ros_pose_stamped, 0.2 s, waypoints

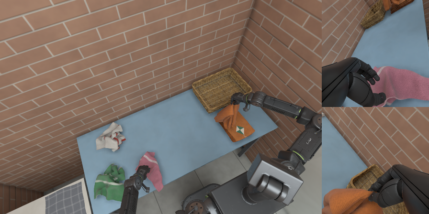R 524 -338 276, 11 4 -99, 96 25 11, 0, tips 11 33 104, 18 43 106, 2 42 108, -11 38 103, -23 40 92. L 390 355 143, 0 1 -100, -70 71 0, 26, tips 13 -20 104, 18 -58 105, 3 -59 105, -11 -59 102, -24 -60 92. Base. Camera 97 298 1328, 50 -16 -85, -42 -91 -7
right_pose: {position: {x: 0.5244, y: -0.3380, z: 0.2762}, orientation: {x: 0.612, y: 0.789, z: 0.047, w: 0.031}}
right_gripper: {position: 0.0000}
right_thumb: {thumb_x: 0.0109, thumb_y: 0.0334, thumb_z: 0.1041}
right_index: {index_x: 0.0181, index_y: 0.0428, index_z: 0.1057}
right_middle: {middle_x: 0.0022, middle_y: 0.0419, middle_z: 0.1076}
right_ring: {ring_x: -0.0105, ring_y: 0.0378, ring_z: 0.1025}
right_little: {little_x: -0.0234, little_y: 0.0402, little_z: 0.0919}
left_pose: {position: {x: 0.3899, y: 0.3553, z: 0.1434}, orientation: {x: -0.380, y: 0.925, z: 0.002, w: 0.002}}
left_gripper: {position: 0.0259}
left_thumb: {thumb_x: 0.0126, thumb_y: -0.0201, thumb_z: 0.1041}
left_index: {index_x: 0.0176, index_y: -0.0585, index_z: 0.1051}
left_middle: {middle_x: 0.0031, middle_y: -0.0588, middle_z: 0.1052}
left_ring: {ring_x: -0.0108, ring_y: -0.0587, ring_z: 0.1025}
left_little: {little_x: -0.0236, little_y: -0.0603, little_z: 0.0917}
base: {forward: 0.0000, left: 0.0000, turn_left: 0.000}

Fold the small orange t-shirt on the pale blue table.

right_pose: {position: {x: 0.5366, y: -0.3672, z: 0.2764}, orientation: {x: 0.666, y: 0.742, z: 0.054, w: 0.047}}
right_thumb: {thumb_x: 0.0187, thumb_y: 0.0717, thumb_z: 0.0795}
right_index: {index_x: 0.0152, index_y: 0.0193, index_z: 0.0925}
right_middle: {middle_x: 0.0052, middle_y: 0.0264, middle_z: 0.0982}
right_ring: {ring_x: -0.0105, ring_y: 0.0384, ring_z: 0.1025}
left_pose: {position: {x: 0.3900, y: 0.3554, z: 0.1433}, orientation: {x: -0.380, y: 0.925, z: 0.002, w: 0.002}}
left_gripper: {position: 0.0262}
left_thumb: {thumb_x: 0.0127, thumb_y: -0.0199, thumb_z: 0.1041}
left_middle: {middle_x: 0.0032, middle_y: -0.0591, middle_z: 0.1049}
left_little: {little_x: -0.0236, little_y: -0.0605, little_z: 0.0917}
base: {forward: 0.0001, left: 0.0000, turn_left: 0.000}
